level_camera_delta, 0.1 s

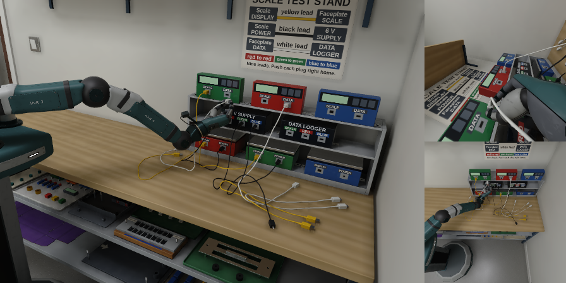R 76 311 1198, 32 -58 75, 92 1 -38, 3, tips 15 34 124, 16 60 125, 6 45 62. Base. Camera 584, 2 37 93, 100 -5 0

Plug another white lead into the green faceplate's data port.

R495495508498499500497t501513496i502486495m500500500 B500500500
